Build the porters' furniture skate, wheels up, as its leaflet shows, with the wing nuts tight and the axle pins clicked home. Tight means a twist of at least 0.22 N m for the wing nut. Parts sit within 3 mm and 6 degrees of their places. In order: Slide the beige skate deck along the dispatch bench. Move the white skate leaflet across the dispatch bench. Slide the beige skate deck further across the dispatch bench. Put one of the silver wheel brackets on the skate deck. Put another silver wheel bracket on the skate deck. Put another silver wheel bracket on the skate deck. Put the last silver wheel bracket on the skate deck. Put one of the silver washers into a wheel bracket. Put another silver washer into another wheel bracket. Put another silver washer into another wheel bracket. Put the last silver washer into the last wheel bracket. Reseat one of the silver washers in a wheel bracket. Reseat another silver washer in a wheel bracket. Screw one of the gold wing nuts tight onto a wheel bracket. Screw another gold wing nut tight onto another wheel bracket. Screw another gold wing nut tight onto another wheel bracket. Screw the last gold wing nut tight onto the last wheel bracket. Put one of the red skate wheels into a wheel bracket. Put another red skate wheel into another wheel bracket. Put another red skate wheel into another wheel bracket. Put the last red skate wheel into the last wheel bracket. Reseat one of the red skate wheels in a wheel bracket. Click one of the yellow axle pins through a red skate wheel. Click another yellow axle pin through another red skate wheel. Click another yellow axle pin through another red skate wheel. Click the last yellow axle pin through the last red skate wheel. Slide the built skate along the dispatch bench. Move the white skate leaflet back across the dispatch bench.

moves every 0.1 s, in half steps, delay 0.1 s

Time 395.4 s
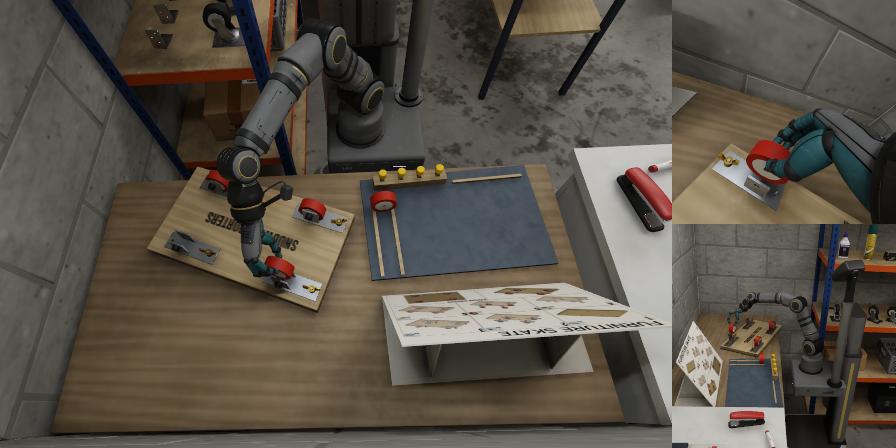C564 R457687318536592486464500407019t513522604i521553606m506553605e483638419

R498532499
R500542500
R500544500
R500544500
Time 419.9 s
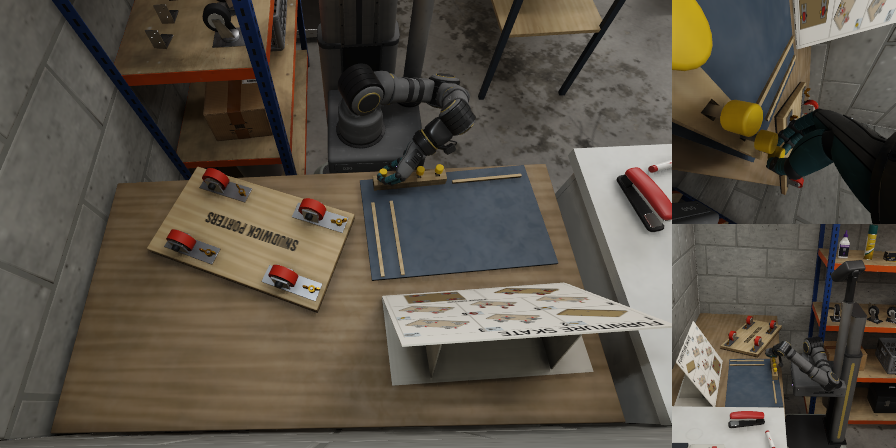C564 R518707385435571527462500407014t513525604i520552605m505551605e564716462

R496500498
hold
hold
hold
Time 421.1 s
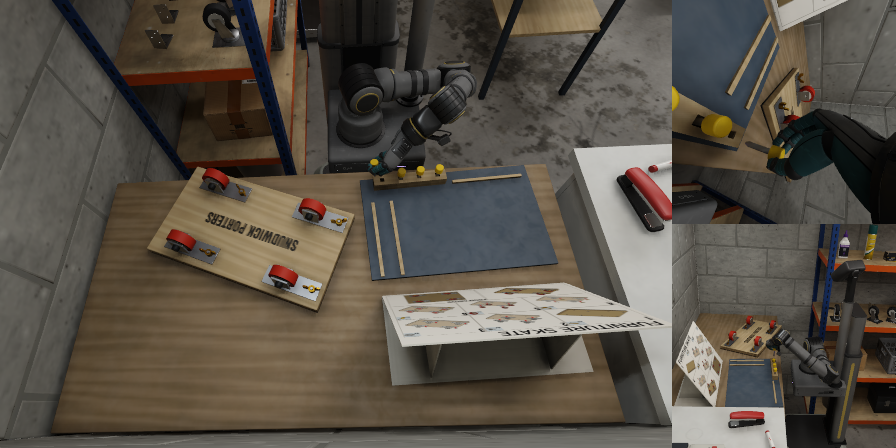C564 R507697387454581536445505417015t512524604i520552605m505551606e569693451

R330496531475588435500
R329498535467588438500t501506498
R328500539460588443500e410364340
R330500540454590446500e382376346
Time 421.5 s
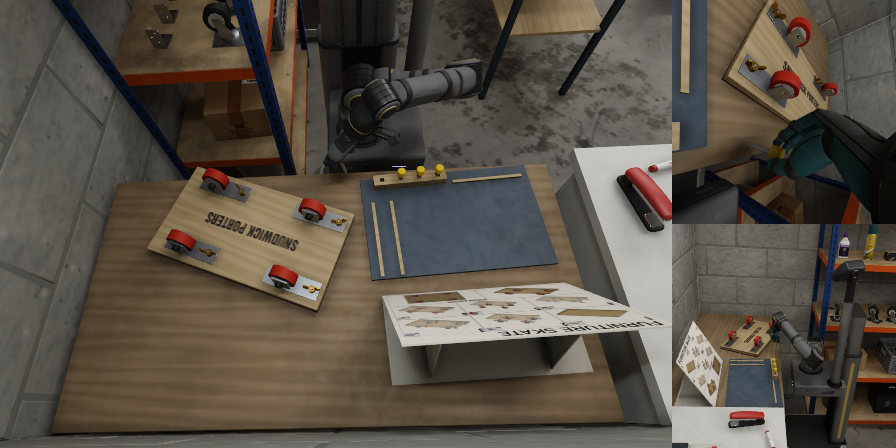C564 R487696391496593537420519443015t512524604i520552605m505551606e566677433

R329500542448590453500e360380370
R331500543442590460500e343386402
R335502544435590468500
R336502545432590476500
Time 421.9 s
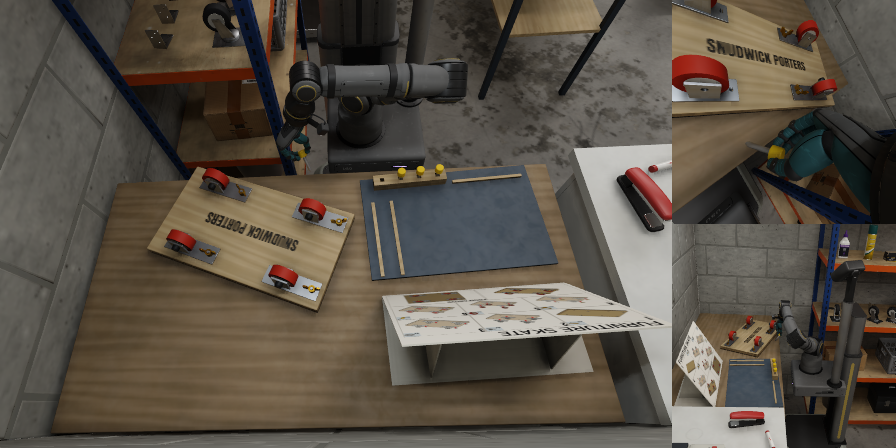C564 R463697396533594506408533477015t513524604i520552605m505551606e547657412

R341504545430590484500
R342504544429590490500
R347516542430590495500
R355530535433586499500
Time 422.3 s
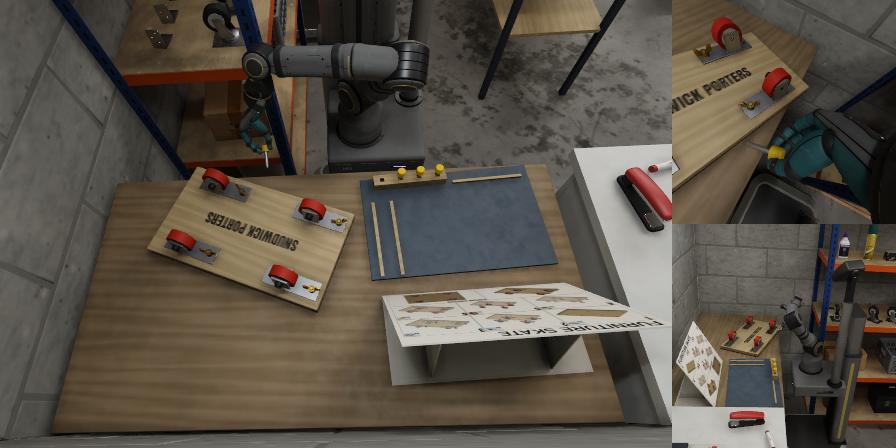C564 R439697401535583457409542507015t513524604i520552605m505551606e524643409

R383550516447568502500
R417562495464548504500
R453552487
R476532485491514504500
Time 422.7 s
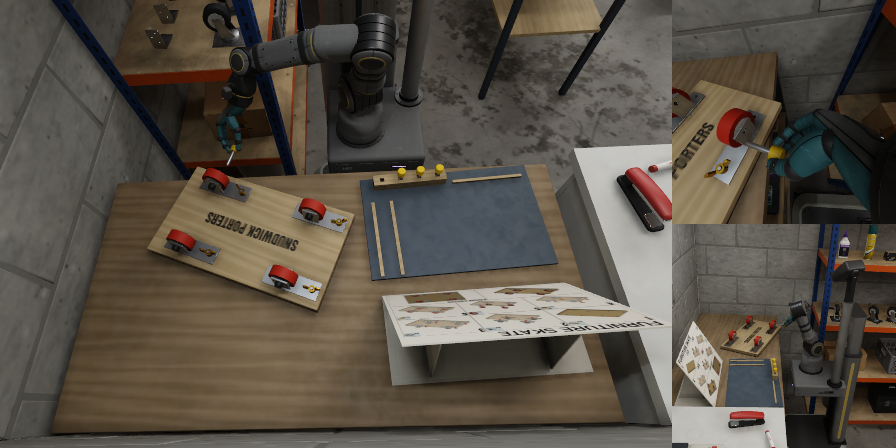C564 R418703404511563424417549528015t513524604i520552605m505551606e506634419

R491514491
hold
R500502496
hold
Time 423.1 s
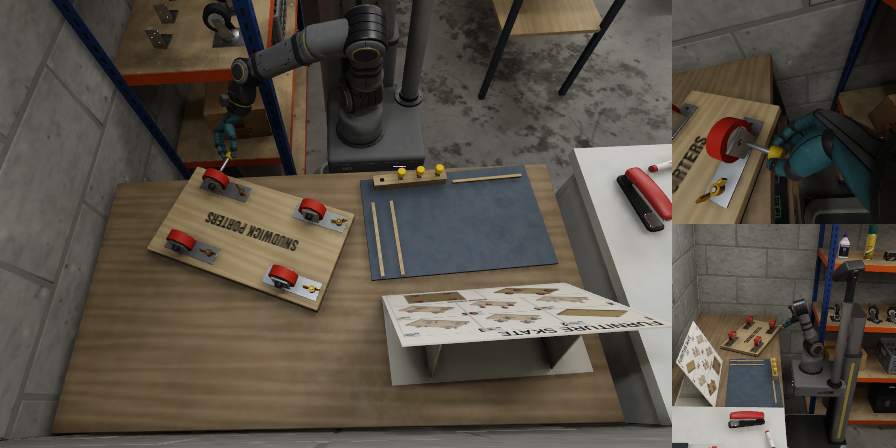C564 R416706403507562422418548530015t513524604i520552605m505551605e505634420

R499500497501500503500
R501498498499496511500
R501498498498494517500
R500498496496494516500
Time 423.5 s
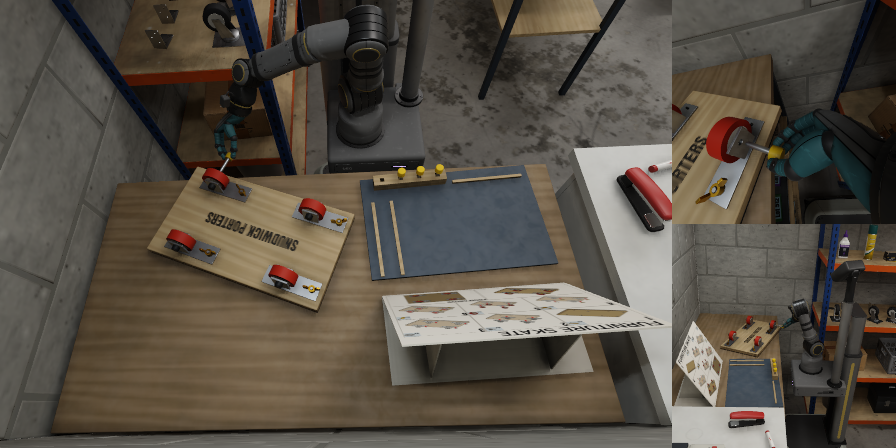C564 R416706403507562422417547530015t513524604i520552605m505551606e506634420

R499498493
R497500489
R497500489
R497500489
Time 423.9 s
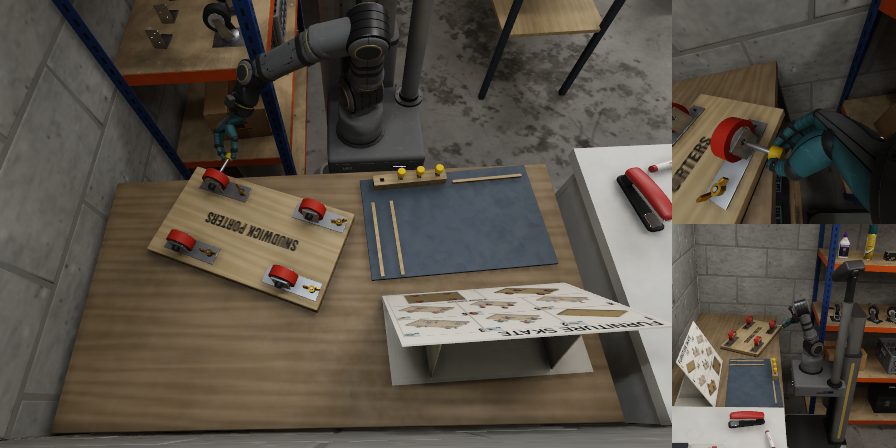C564 R415706402504561421413541527015t513524604i520552605m505551605e507633422

R497500489
R495500488
R495500488
R497500489
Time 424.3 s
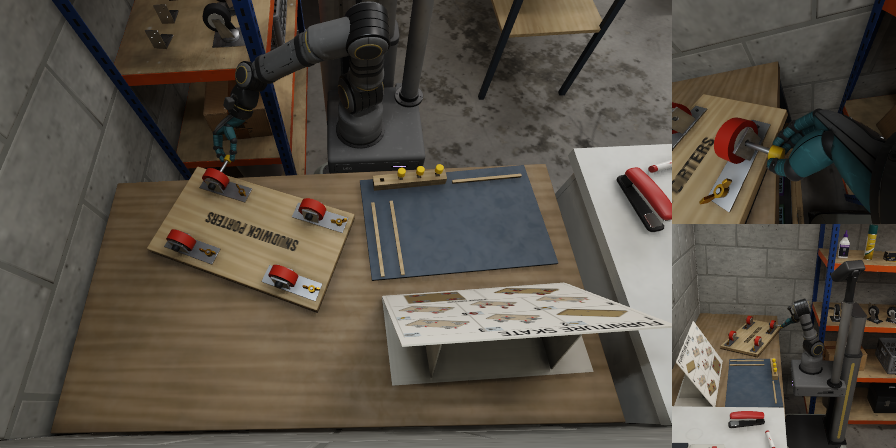C564 R415706400504561421413541527015t513524604i520552605m505551606e506633422

R497500489
hold
hold
R499500497
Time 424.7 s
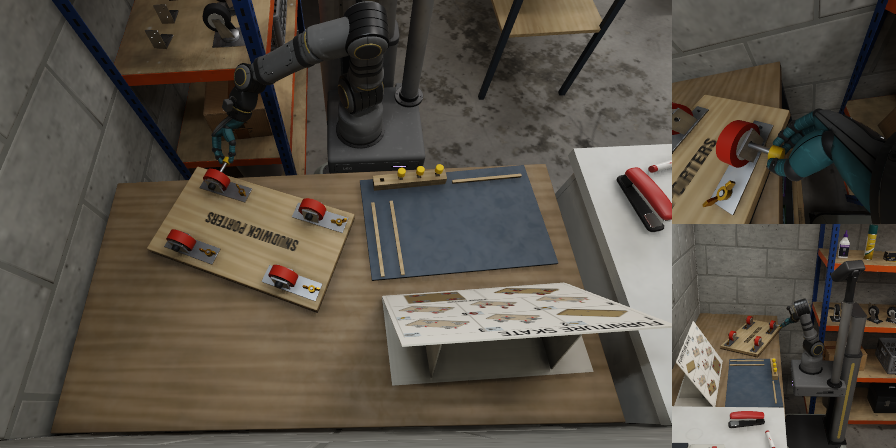C564 R414706399504561421413541527015t513524604i520552605m505551605e506633422

hold
hold
R498500495500498500500t501509498i499495498m500495497
R496500491500496500500t501510498i499494498m500494497
R493500487499496502500
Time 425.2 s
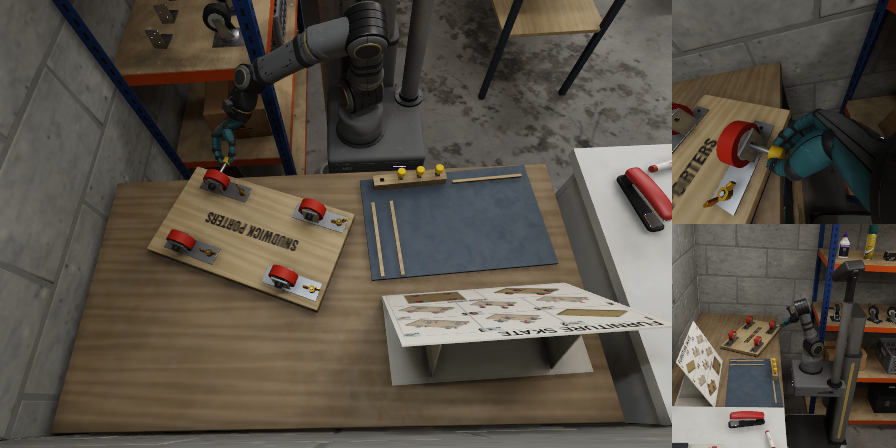C564 R414706399504561421413541527015t513524604i520552605m505551605e506633422

R494500486496498503500t501511498
R495500484
R495502484495502502500
R496502487
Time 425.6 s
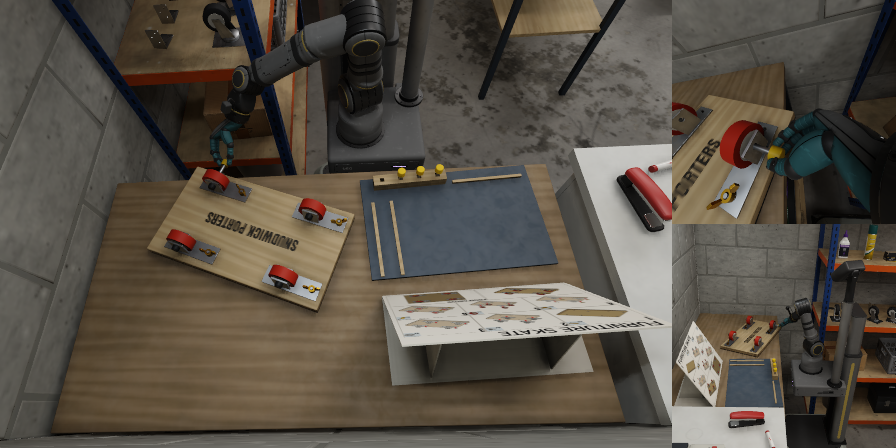C564 R413706397505560420412541525014t512524605i520551605m505550605e504632424

hold
hold
hold
hold
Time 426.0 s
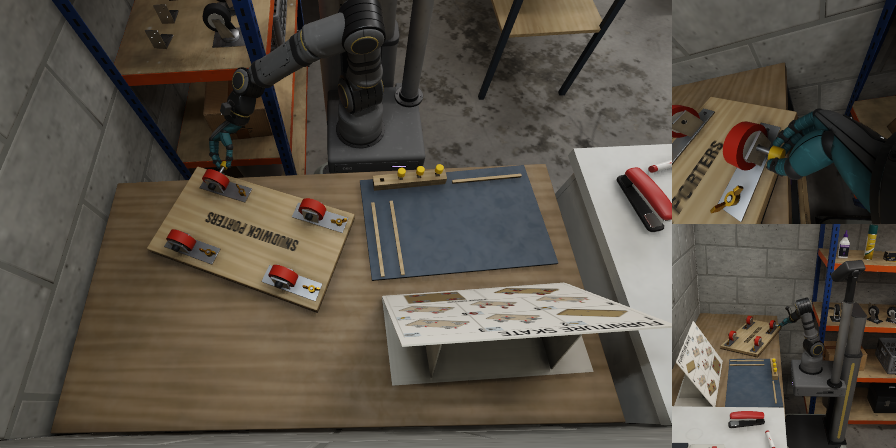C564 R413706396504559419412541525015t512524605i520551605m505550605e504632425

Rt501506498i500498499m500498499
Rt501500500i500500501m500499500
Rt500499500i500501500m500501500
R500500500t500499500i500502500m500502500
R506500514t500498500m500503500
R509502530t500497500i500503500m500503500
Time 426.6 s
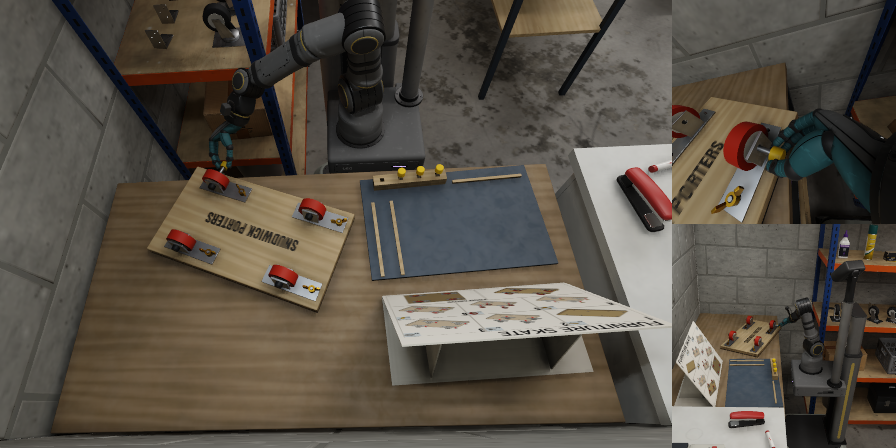C564 R413706396504559419412541525018t512522605i520553605m505552605e504632425

R498508535t501495500i500506500m500507500
R481512528t501497500i500506500
R471512512m500505500e459486562
R471508494i500502500
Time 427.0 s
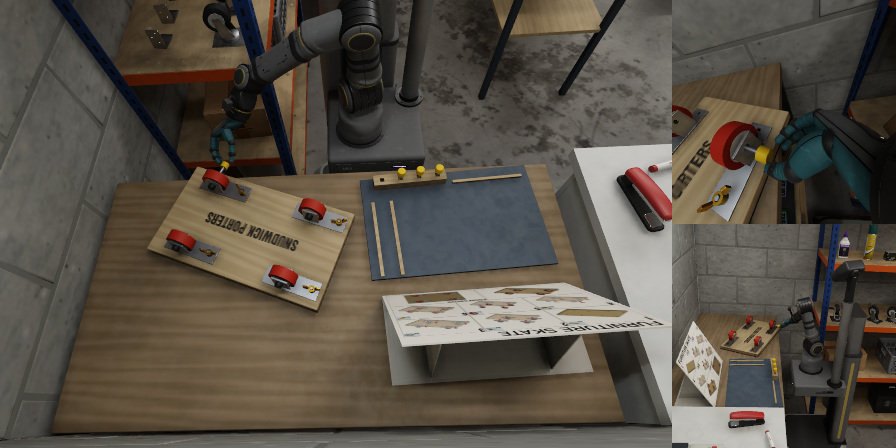C564 R412708401504559419412541525029t513518605i520559605m505559605e501631429

R479502480i500501500
R484500474e484498514
R487498468
R489500465t505503500
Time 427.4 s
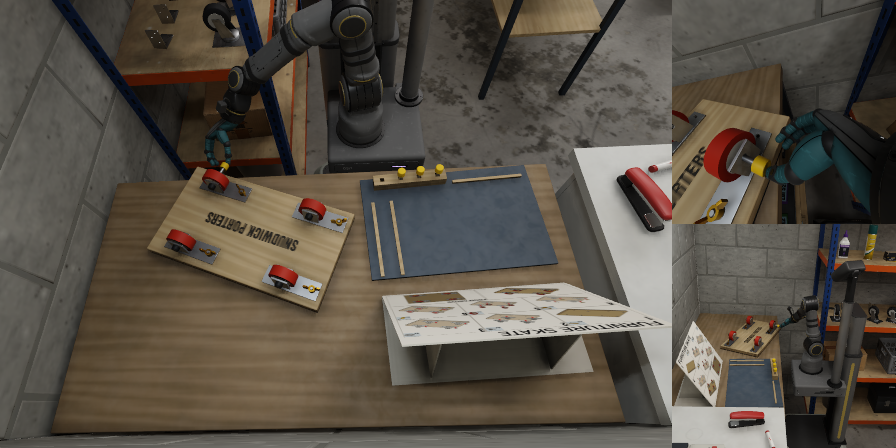C564 R409708399505559419412541525033t507515604i520560605m505560605e498630434

R488502462t508504500
R488504458t512505500
Rt516507500
Rt520509501
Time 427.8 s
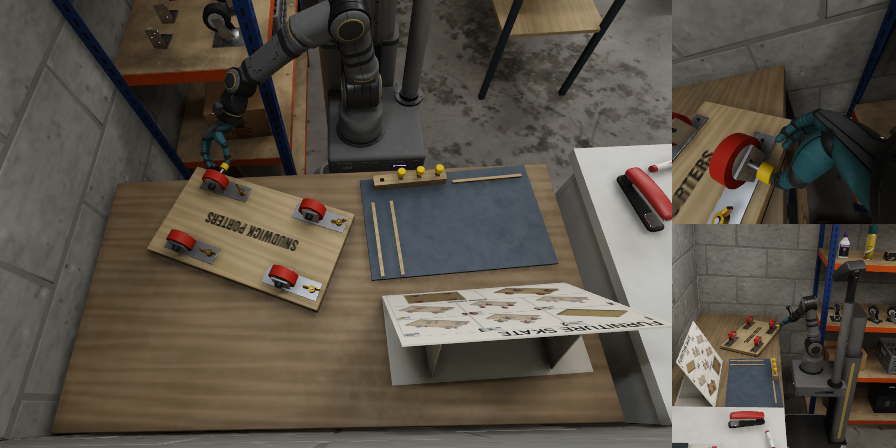C564 R407707397505559419412541524035t499513603i520560605m505560605e496631432

Rt523510501
Rt522509500
R497500489t519508499
Rt518508499
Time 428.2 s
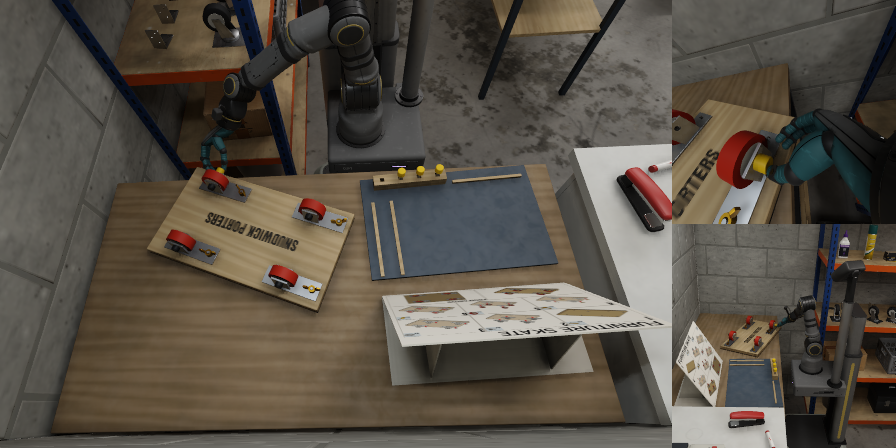C564 R408709394505559419412541524031t509517604i520560605m505560605e496631430

R497496492t519505499i500504500m500504500
R503486508500502500500t519501499i500507500m500507500e512496515
R509472523t520500499e526494511
R508436515t519499499i500504500e547504470
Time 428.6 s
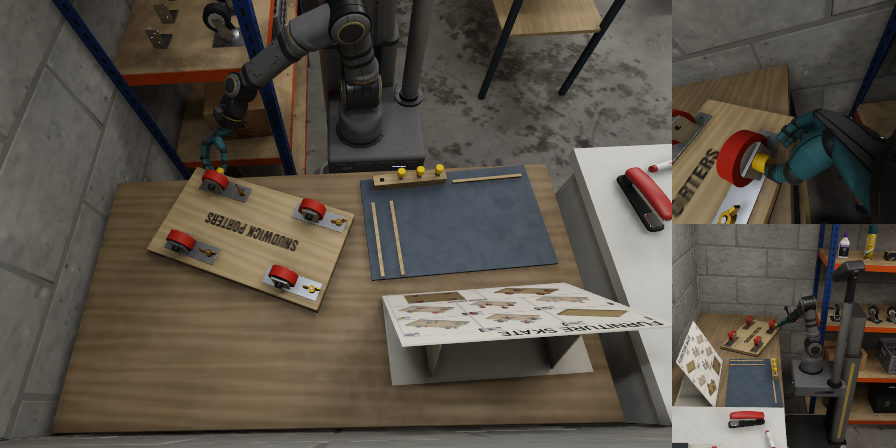C564 R408708395505559419412540524038t513515604i520565605m505565605e496631431

R510406489t513500499e565516432
R518388444508494506500t494497501e578528412
R530390403515484515500t486496501e580534416
R550416370526468527500t486497501e583538428
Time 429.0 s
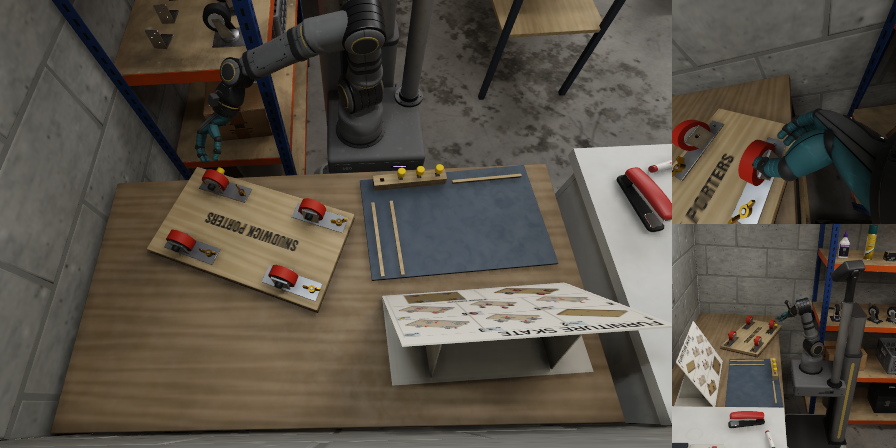C564 R410693391505561421411538524042t522513605i520568605m505567605e507634421

R564444351534456538500t491498500e582540442
R578466342539446545500e581542452
R586478340544442550500e578542459
R597484345547440552500
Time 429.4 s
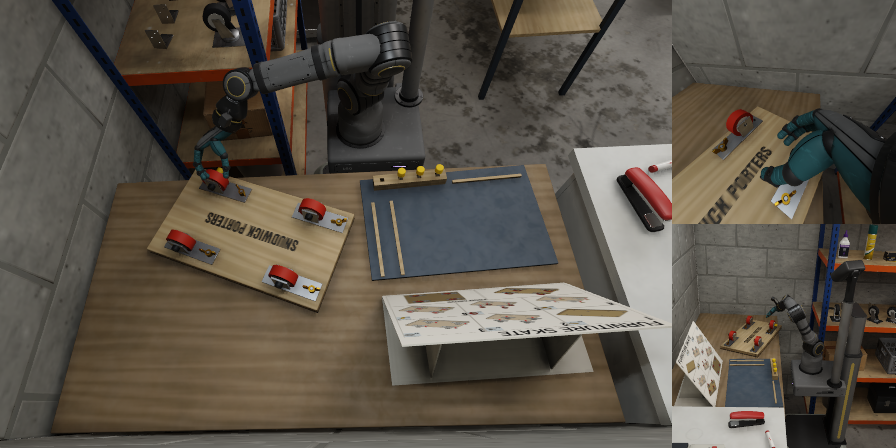C564 R420686369508577436401515506044t513511605i520568605m505567605e520640413

R610488354548438555500
R629492373550434555500
R646496393552432556500
R661498421554434557500
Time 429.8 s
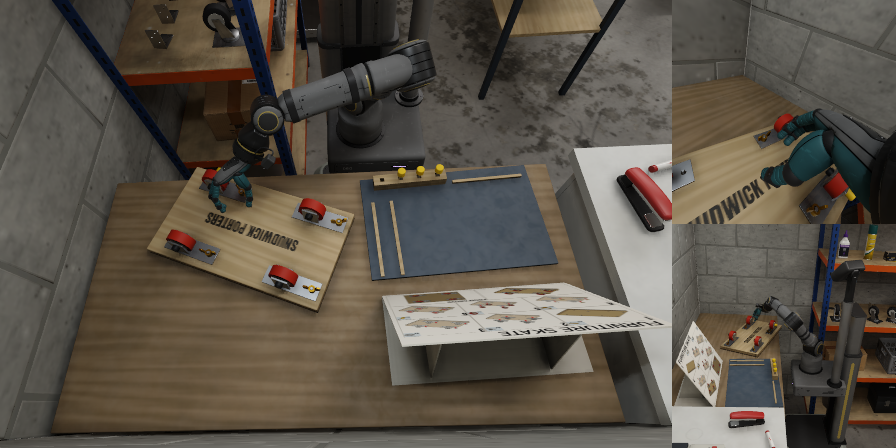C564 R438685349501592461404489474044t513511605i520568605m505567605e533647410

R670502442552436556500e612562545
R678504462550436555500e611566560
R680506475548438555500e603568570
R681506482549438553500e593568578
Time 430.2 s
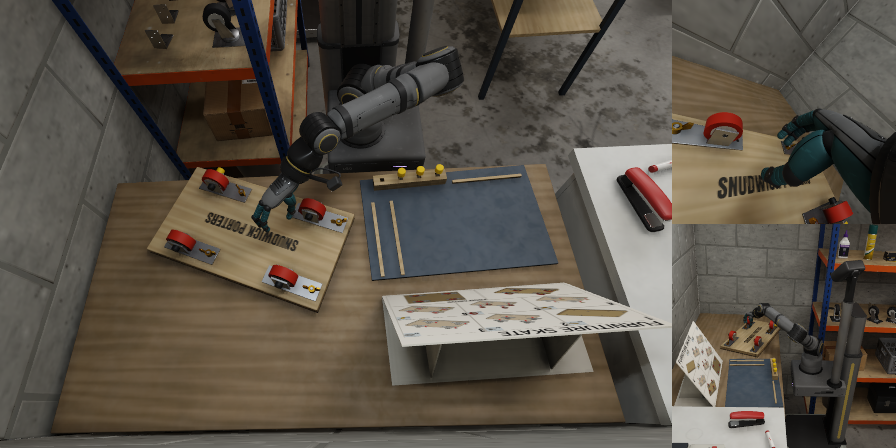C564 R464686342481597484424475439044t513511605i520568605m505567605e550657417

R682508484549438553500e579566577
R681510486549438553500
R681510486549440553500
R681510486549440553500
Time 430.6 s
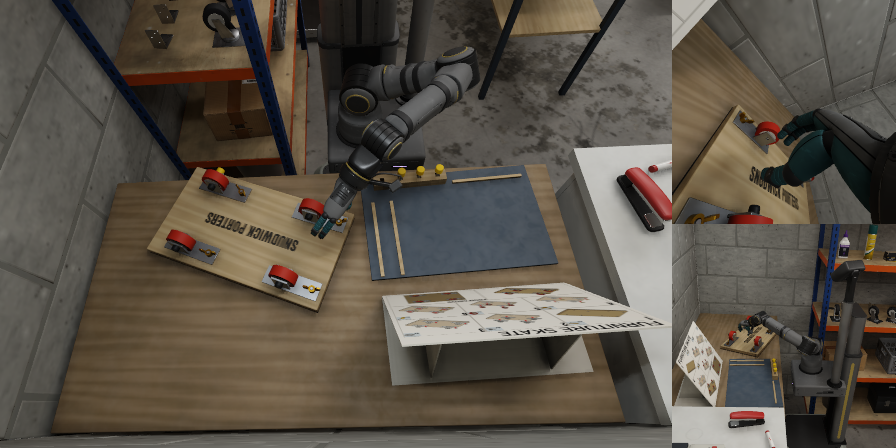C564 R490687340457590498456477413044t513511605i520568605m505567605e561666429

R680510488550440551500
R668510489547444549500e522536545
R650510490540450544500e515528532
R605508494529466531500e509520518
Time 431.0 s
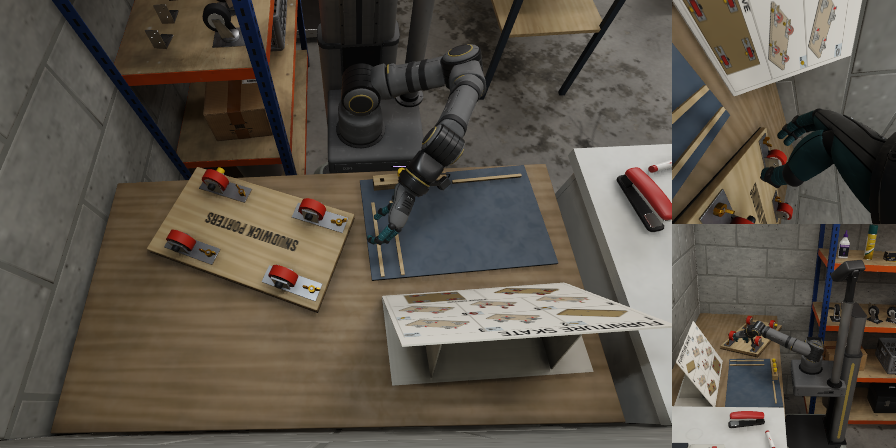C564 R516688338435576503488493401044t513511605i520568605m505567605e565672437

Re504508509
R523502499508492506500
hold
hold
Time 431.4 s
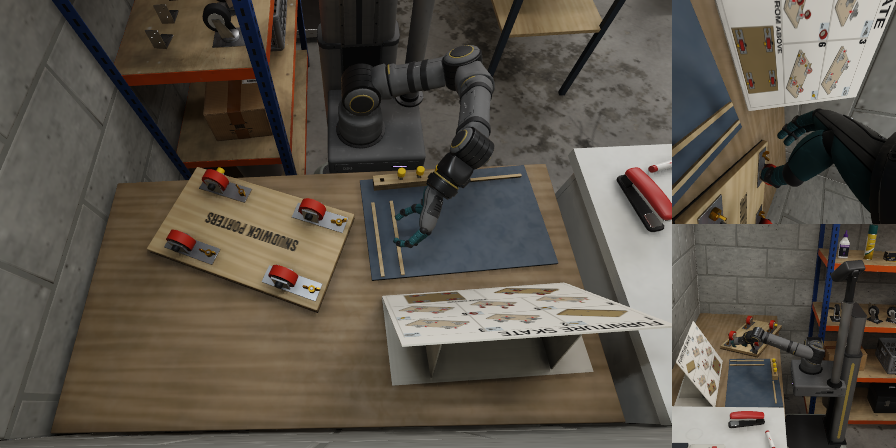C564 R523688338429570502496500400044t513511605i520568605m505567605e566673438

hold
B499500500
B491500500
B477500500
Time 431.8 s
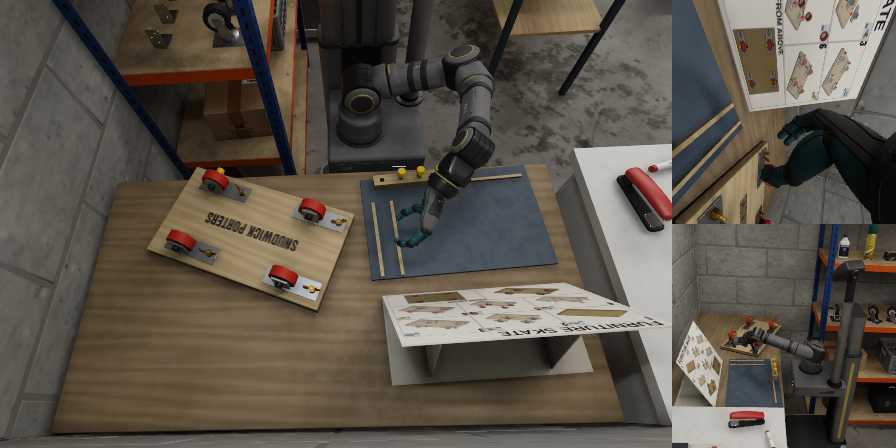C564 R523688338429570502497500400044t513511605i520568605m505567605e566673438

B461499501
B449499501
B444499501
B447500500
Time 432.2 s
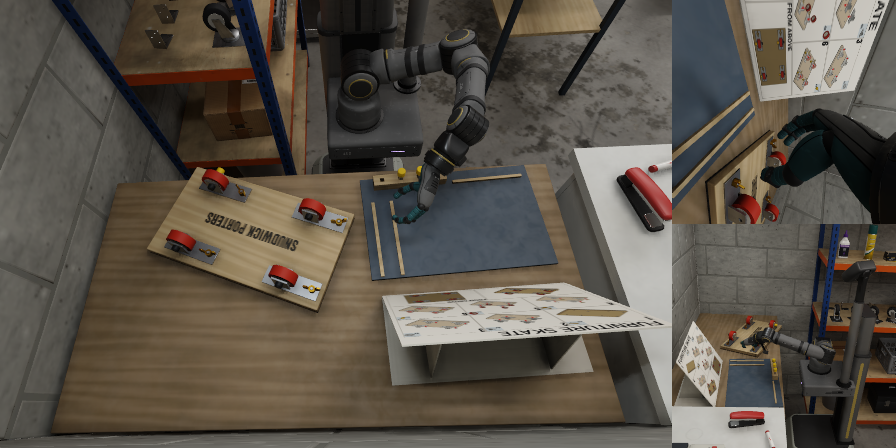C564 R523688358429570502497500400044t513511605i520568605m505567605e565673458

B456500500
B471499500
R498502495 B487499501
hold
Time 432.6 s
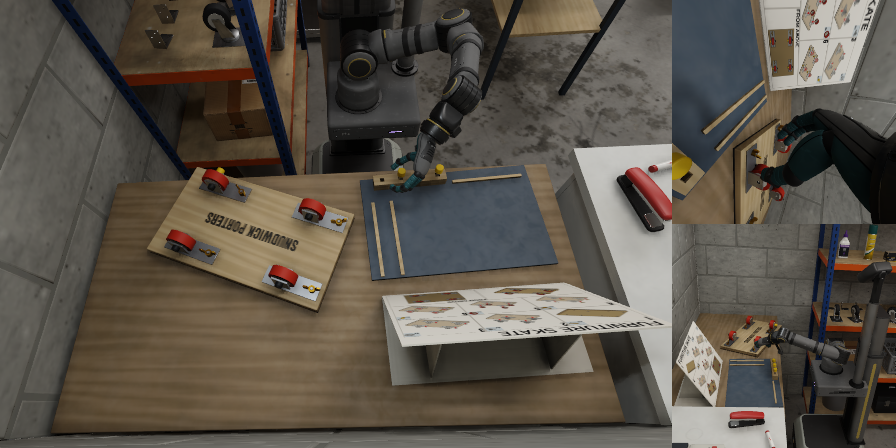C564 R522688371429570502497500400044t513511605i520568605m505567605e565673470

hold
hold
hold
hold
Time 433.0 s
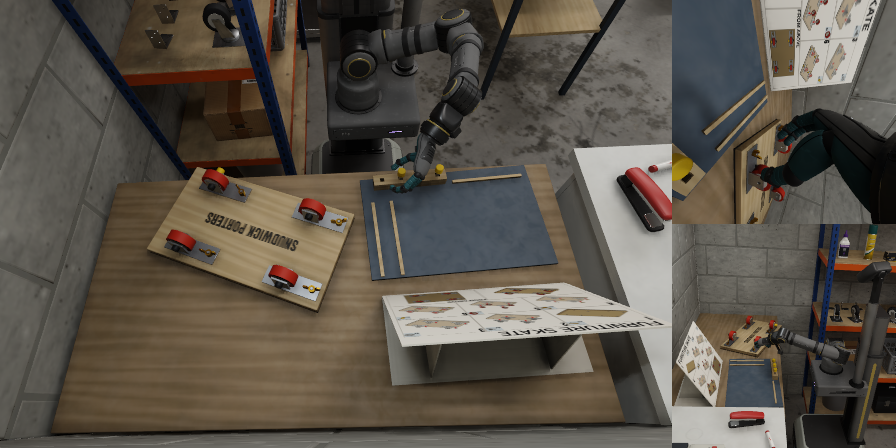C564 R523688371429570502497500400044t513511605i520568605m505567605e565673471

hold
Re493480505
Re480448512
Re466420518
Re454406519
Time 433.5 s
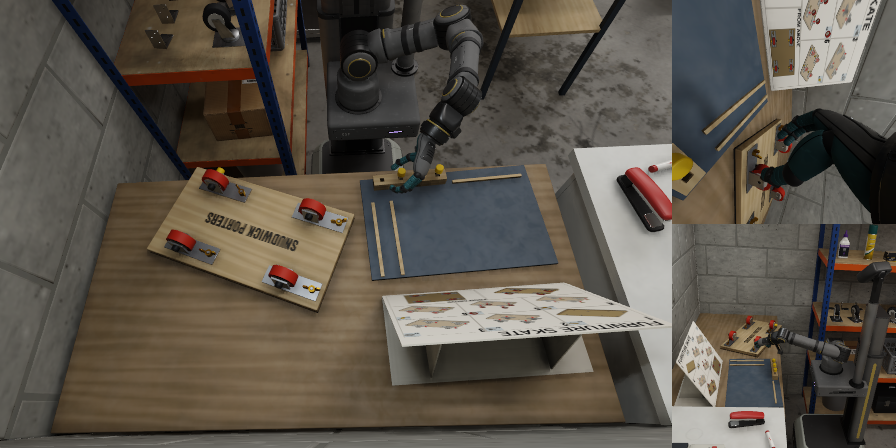C564 R522688371429570502497500400044t513511605i520568605m505567605e564671471

Re445404514
Re439406509
Re433410503
Re427416498
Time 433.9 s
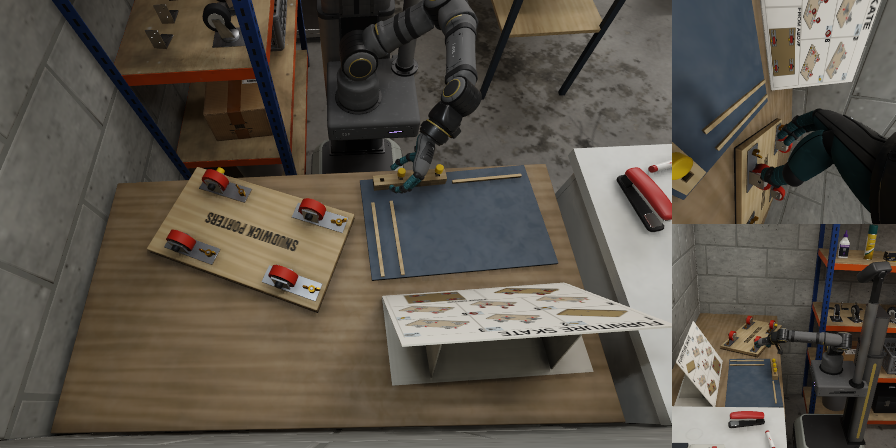C564 R522689371429570503496500400044t513511605i520568605m505567605e557657474

Re421422490
Re417428486
R517490516498490499500e420436505
R546484542498478499500e427446540
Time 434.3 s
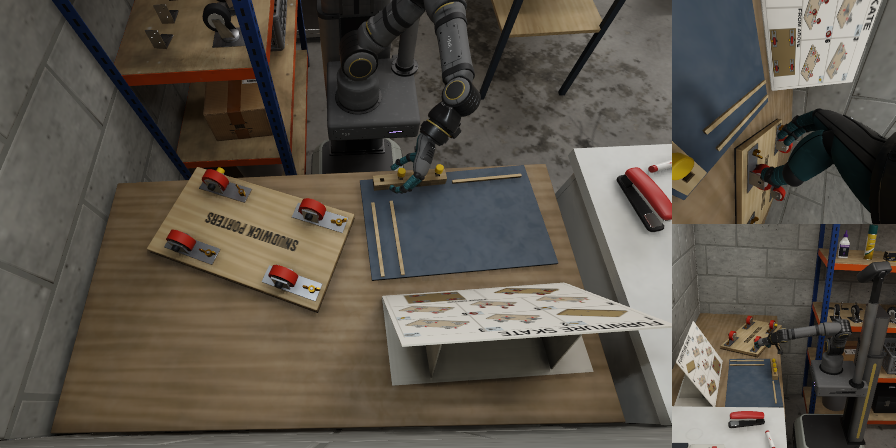C564 R522689371429570503496500400044t513511605i520568605m505567605e545645473

R575494571500464500500
R597522594500454500500
R590556591502456501500e456482574
R569586570503466499500e476492546
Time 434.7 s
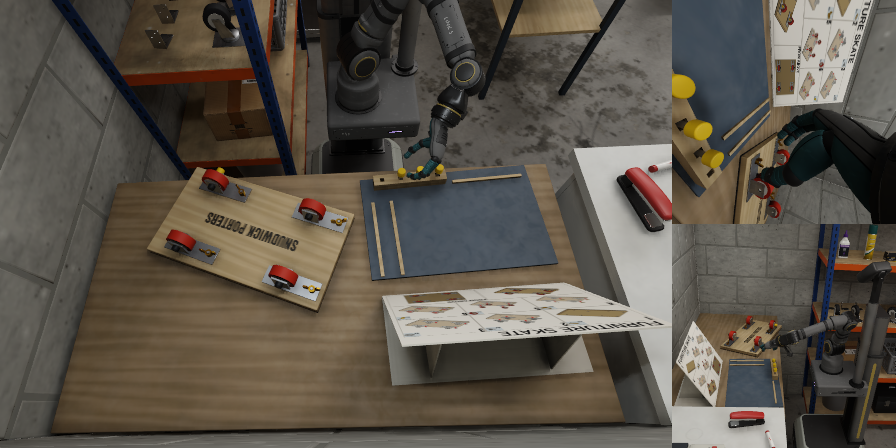C564 R534689380430571489514499401044t513511605i520568605m505567605e535637481

R542584545503478499500e492498520
R520560522e501502507
Re502502501
hold
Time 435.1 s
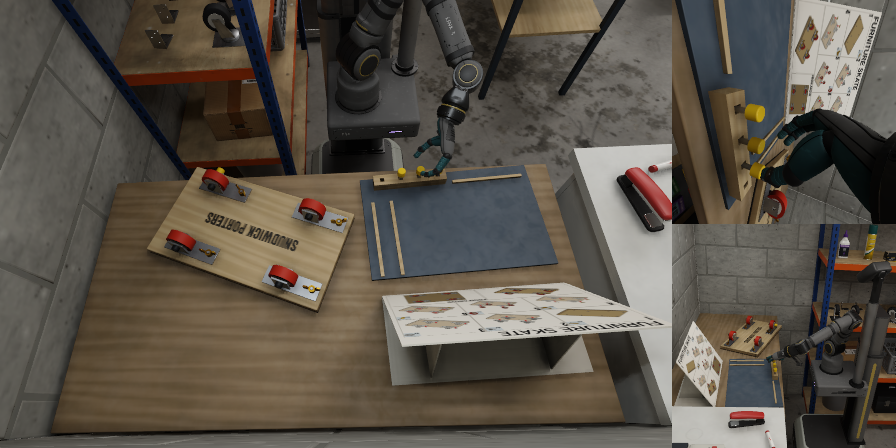C564 R541700387432570481526500404044t513511605i520568605m505567605e533637487

hold
hold
R498502499t500501500i500499500
R501512503t500505500i500495500m500495500e500500496
R502522505e506502497
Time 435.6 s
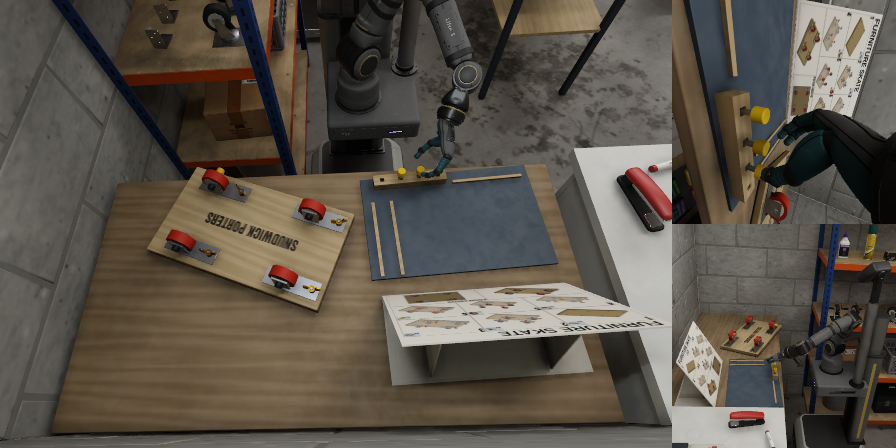C564 R541701388432571481527500404043t513511605i520567605m505567605e533637487

R502530505t500505500i500495500m500495500e507502495
R501532503t500504500i500495500m500495500e510504494
R500524500t500504500i500495500m500495500e508502493
Rt500504500i500495500m500495500e505502496
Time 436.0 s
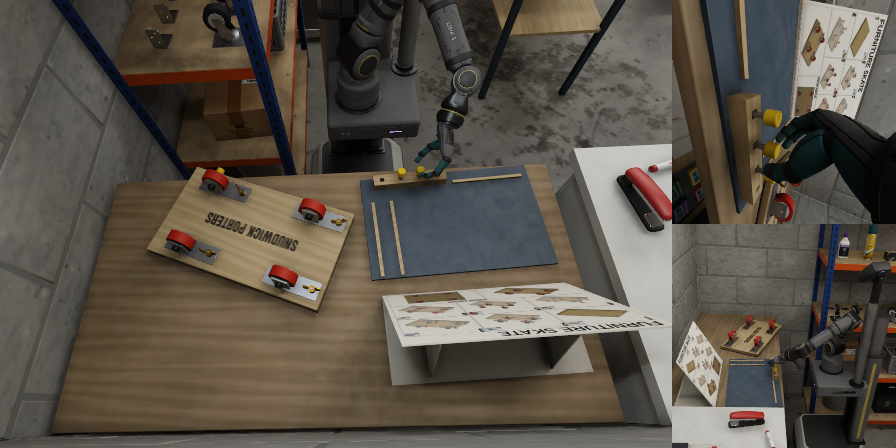C564 R542705389432571481527500404031t513517605i520560605m505560605e534637486

R498506499t500505500i500495500m500495500
Rt500505500i500495500m500495500
Rt500505500i500495500m500495500
Rt500505500i500495500m500495500
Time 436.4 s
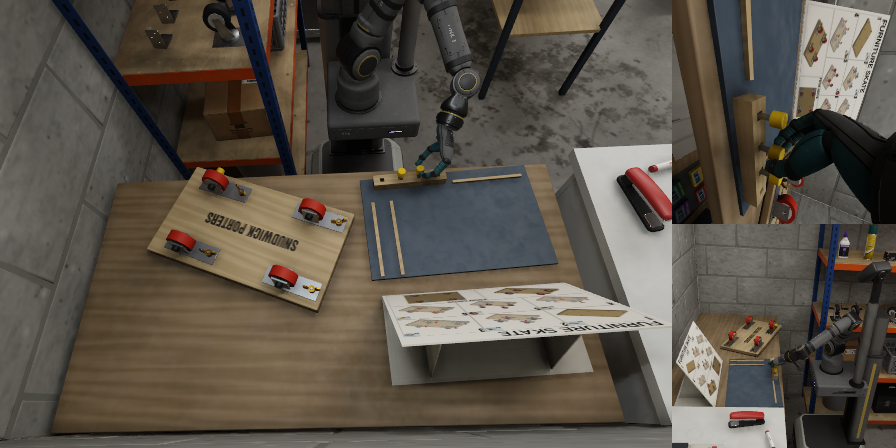C564 R542707389432571481527500404018t513523605i520554605m505554605e534637486

Rt500505500i500499500m500495500
Rt500502499i500499499m500499499
Rt500506498i499497499m500498498
Rt500510497i499494499m500496498
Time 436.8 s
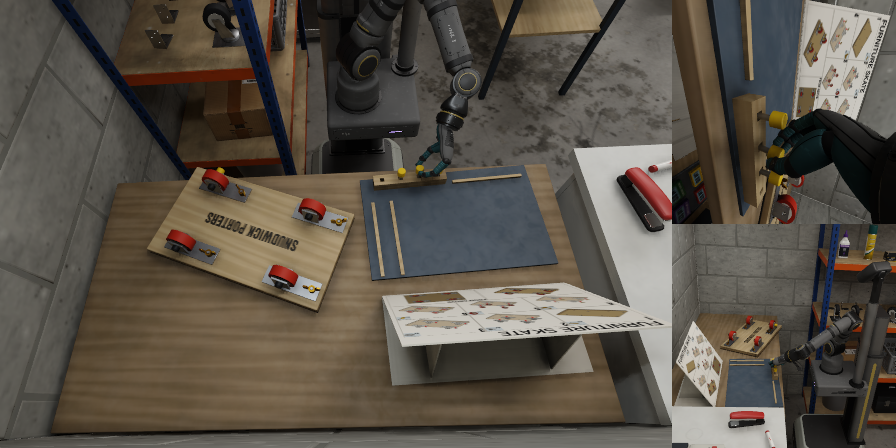C564 R542707388432571481527500404016t513524605i520553605m505553606e534637486

Rt500511497i499494499m500495498
Ri499494498m499494498
hold
hold
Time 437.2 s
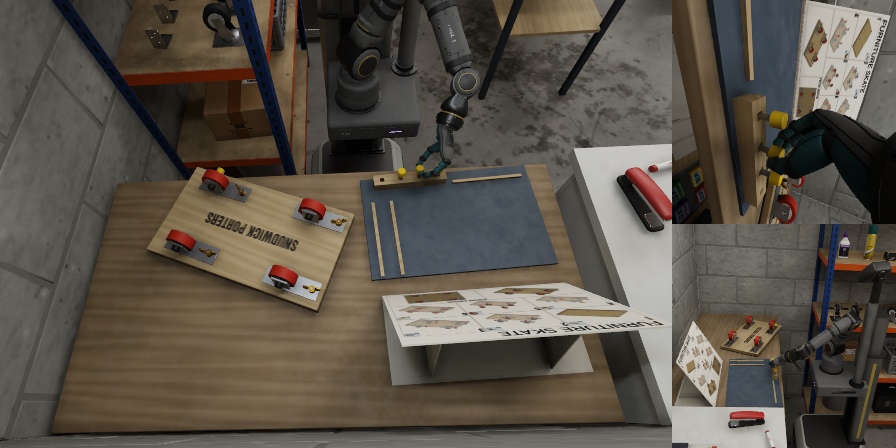C564 R542707389432571481527500404014t513525604i520552605m505552605e534637486

R498480499t501509497m500495498
R496458498500502500500t500508498i500496499m500496498
R490430493499506497500
R478412482502512492500t500507498m500496499
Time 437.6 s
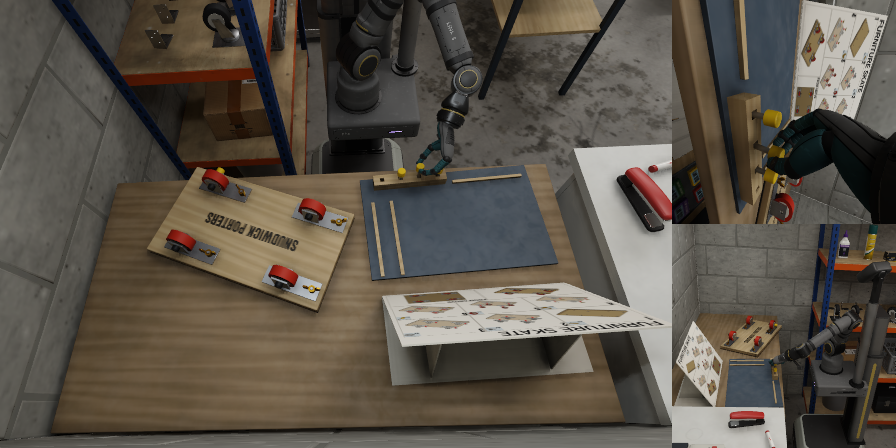C564 R542703388432571482526500404014t513525604i520552605m505552605e533637486

R450398462504526484500
R417394443507540474500i499497499
R382418424507556465500
R354448412507566456500t501506498
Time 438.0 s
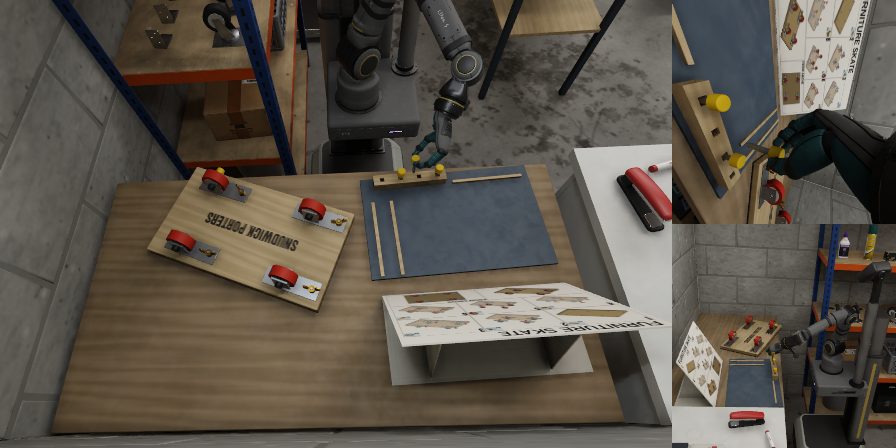C564 R535689383437577492513500401014t513525604i520551605m505552606e525633482

R336474407505574453500
R328488405502576449500
R322494408499576450500t500506499
R318498413495576450500
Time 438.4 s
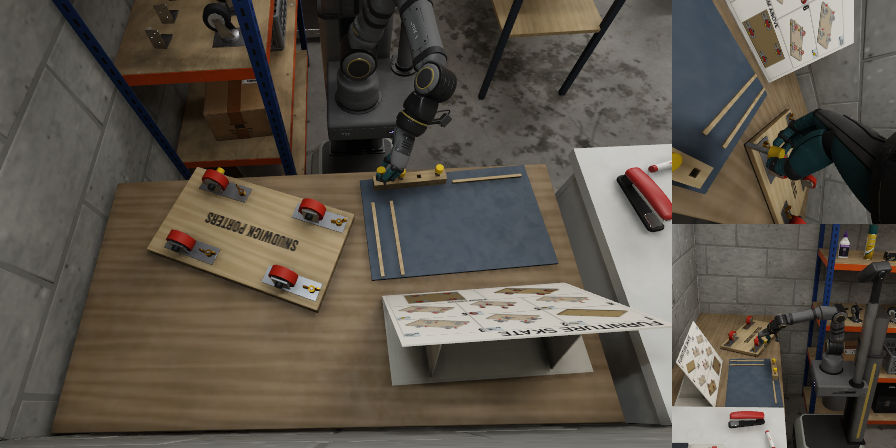C564 R509684369462591517472506404015t513525604i520551605m505552605e524634465

R311500425489578449500
R308500439483578450500
R305500454475578453500
R303500466471580456500
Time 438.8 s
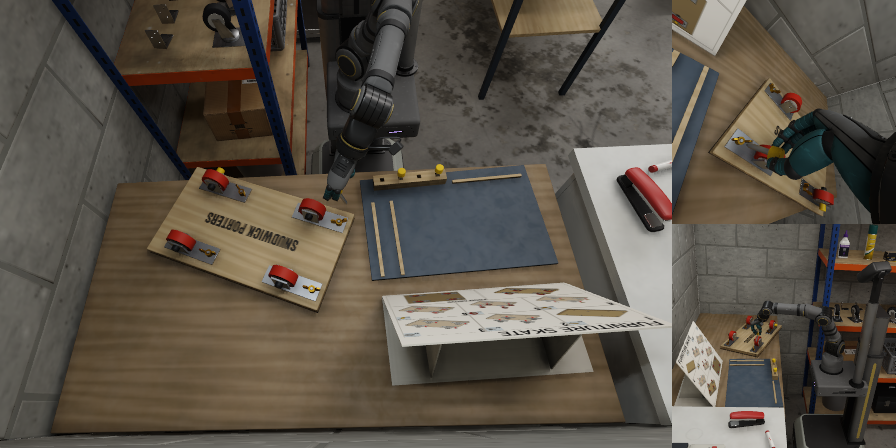C564 R486684360491597520442511419015t513525604i520551605m505552605e522637451

R301500474465582459500
R301502483462582460500
R302502495456586463500
R304502507451588469500e428522464
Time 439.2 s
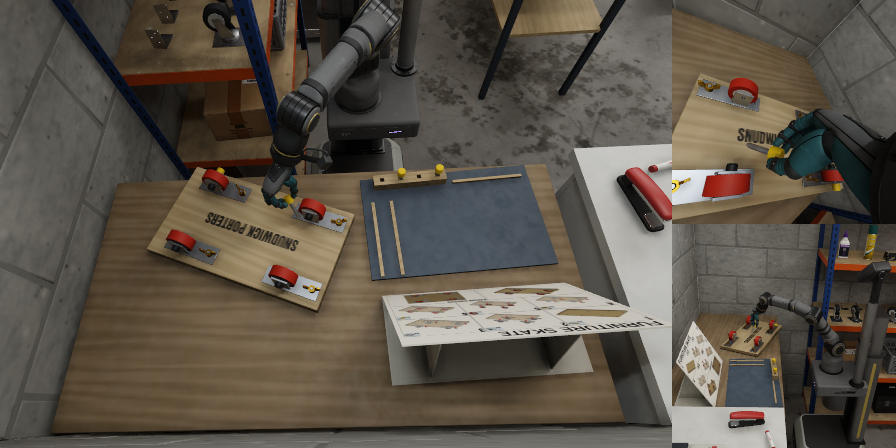C564 R454685355520598498414517451014t513525604i520551605m505552605e508643437

R310502522443592475500e443514479
R317504535440596480500
R322514542438598485500
R332532545438596490500
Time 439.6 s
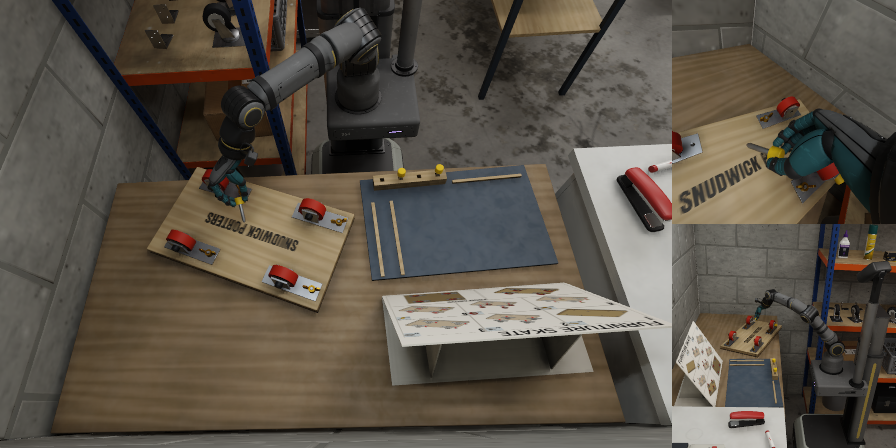C564 R427685357522589460403520491014t513525604i520551605m505552605e500645434

R351570542441590496500
R377604537448578500500
R408618519461560505500
R436610502475542505500i500498499m500497498
